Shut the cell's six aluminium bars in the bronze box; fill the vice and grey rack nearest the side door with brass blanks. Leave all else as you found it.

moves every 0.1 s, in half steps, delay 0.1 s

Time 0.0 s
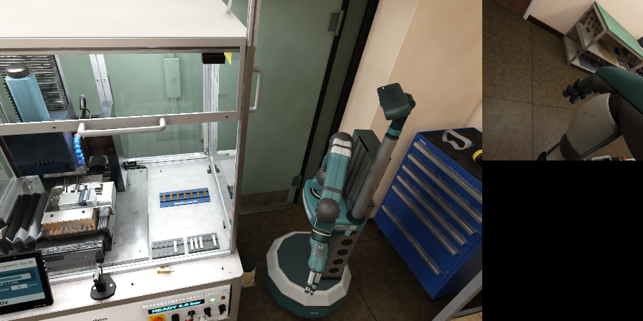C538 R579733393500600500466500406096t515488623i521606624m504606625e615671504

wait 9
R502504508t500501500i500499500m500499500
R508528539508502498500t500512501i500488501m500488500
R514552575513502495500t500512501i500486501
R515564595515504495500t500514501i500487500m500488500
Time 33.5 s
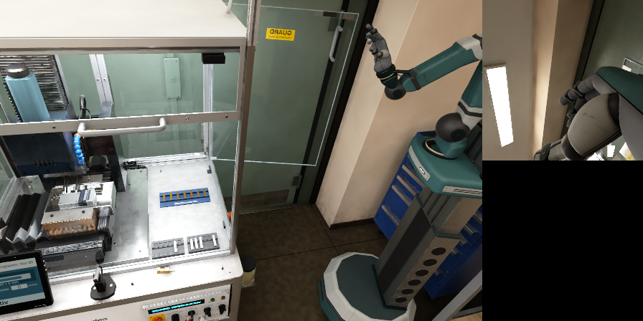C538 R613569512425452454489441580055t515500625i517595626m505545594e722558502

Rt500496499m500499494
Rm500500496
Rm500501497
R496506497501500496500t500510501i500494502
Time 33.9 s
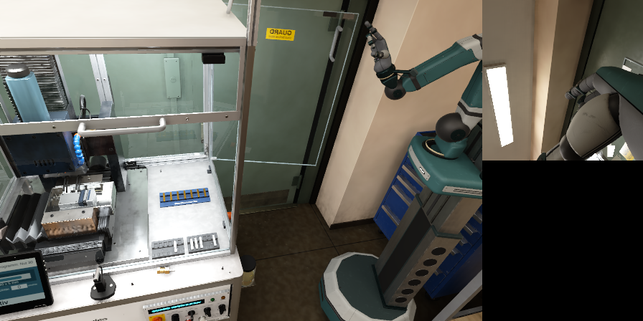C538 R613569512425452454489441580071t515488623i515606624m506543575e722558502

R464538484507506477500t500516501i500488502
R433572468516510456500t500515498
R424594457523510447500t500511492i500489496
R432602454527508444500t500512484i500490491
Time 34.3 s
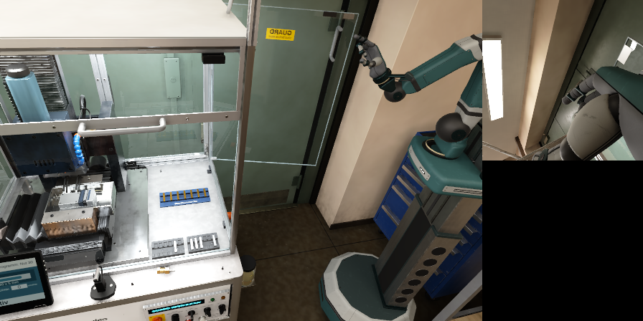C538 R604580507415472455480438576049t515505623i515594626m506544574e720558503

R443606451529504444500t500510485i500487482
R455610447531500444500t500504492i501489486
R467612446533498445500t500502498i500499499
R477612445536494447500t500509497i500496502m500500498
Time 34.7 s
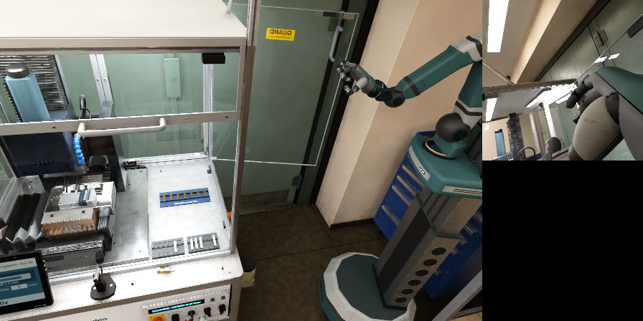C538 R592605497412517456456436563030t516515608i516577609m506544574e717558503

R491612445538490449500t500503500i500498498m500500499
R501612447538488451500t501508499i502489493m500500498
R514608450538484451500t500497500i500501497m500500501
R522604451538482453500i500502499
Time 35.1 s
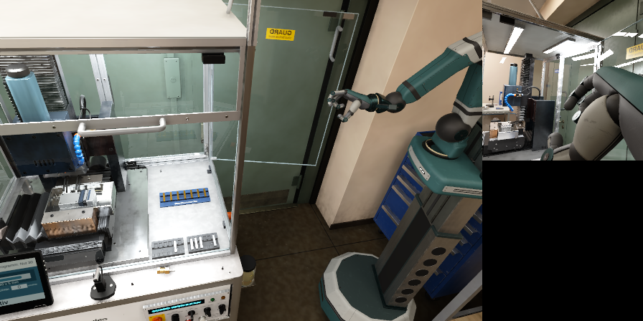C538 R591630487428557460430442542021t516522607i517571607m506544573e713558503

R532600454539478455500
R541596456539476455500
R549590461537474457500i500501500
R556586463537472459500
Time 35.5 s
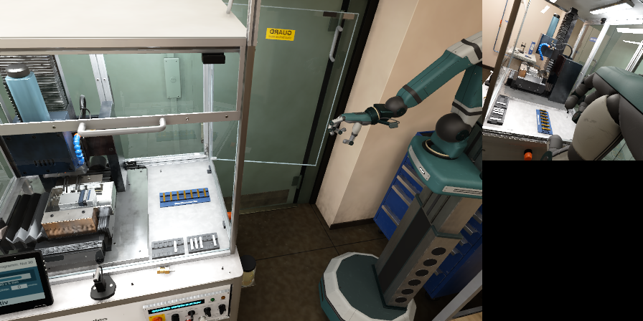C538 R600652478458586472409460514027t516518607i516575607m506544574e711558502

R560580468535468459500
R565572472533468459500
R571564475533466459500
R570556481529466462500
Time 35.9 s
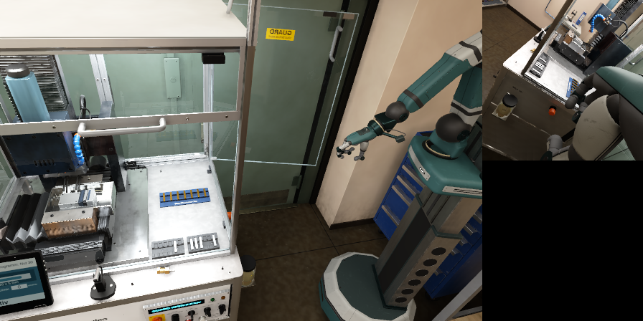C538 R614670473490599490402488485027t516518607i516576607m506544574e708558501

R545534488517478476500
hold
R502500498
hold
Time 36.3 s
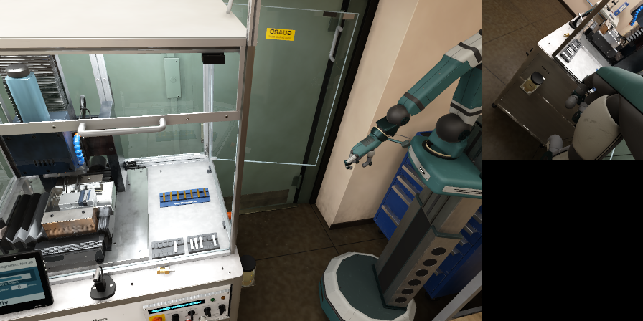C538 R623676472504600501404504472027t516518607i516576607m506544574e706558500

R502500498500500500500
R500500498
B503500501
B511500503
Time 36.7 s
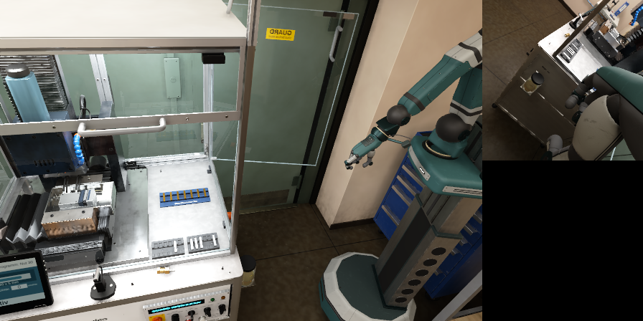C538 R623676472504600501404504472027t516518607i516576607m506544574e706558500

B522500506
B534500509
B545500511
B554501514
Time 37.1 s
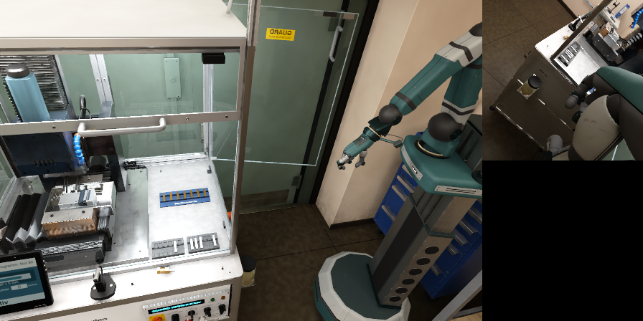C538 R613676470504600501405504470027t516518607i516576607m506544574e697558500

B560501516
B564501516
R498500500 B566501516
B566501518
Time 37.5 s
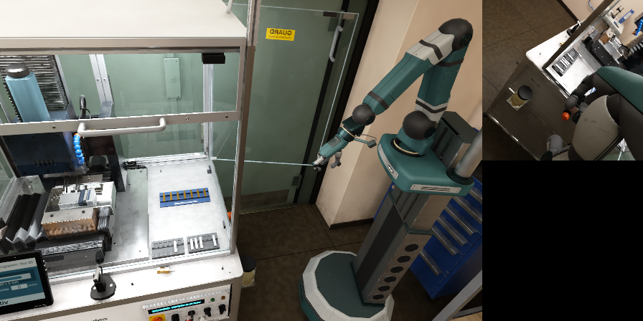C538 R588676466504600501406504466027t516518607i516576607m506544574e673558500

B564501517
B559501515
B553501513
B544501511
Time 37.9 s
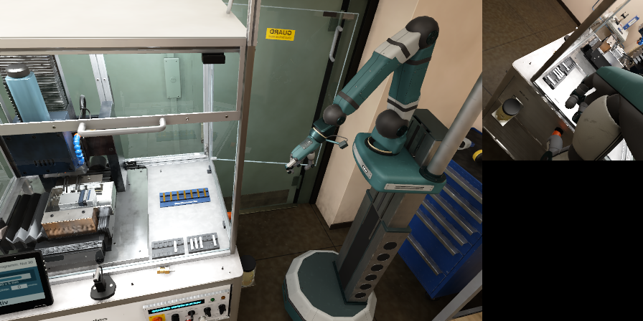C538 R563676461504600502408504461027t516518607i516576607m506544574e646558499

B533500508
B521500504
B510500502
B507500500
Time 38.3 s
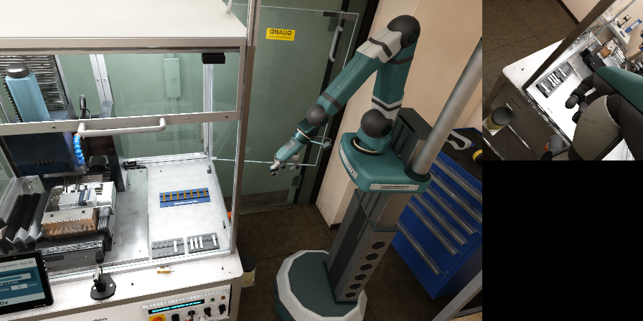C538 R551676458504600502409505460027t516518607i516576607m506544574e631558498

B515500499
B527500498
B539500496
B549500494
